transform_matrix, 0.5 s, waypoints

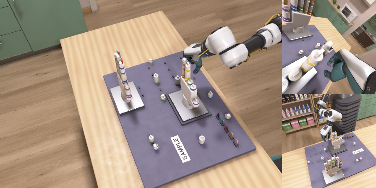R 370 -506 974, 0 0 -100, 20 -98 0, 9, tips 16 30 123, 16 64 124, 7 44 73, -10 40 65, -22 39 59. Base. Camera 873 133 1783, -25 -60 -76, -87 48 -9
matrix: 0.979 0.202 0.003 0.370 0.202 -0.979 0.001 -0.506 0.003 -0.001 -1.000 0.974; gripper: 0.009; thumb: 0.016 0.030 0.123; index: 0.016 0.064 0.124; middle: 0.007 0.044 0.073; ring: -0.010 0.040 0.065; little: -0.022 0.039 0.059
base: 0.000 0.000 0.000

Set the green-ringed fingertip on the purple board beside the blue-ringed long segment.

matrix: 0.994 -0.105 0.001 0.465 -0.105 -0.994 0.002 -0.531 0.001 -0.002 -1.000 1.022; gripper: 0.014; thumb: 0.015 0.027 0.124; index: 0.015 0.067 0.125; middle: 0.006 0.044 0.074; little: -0.021 0.040 0.059
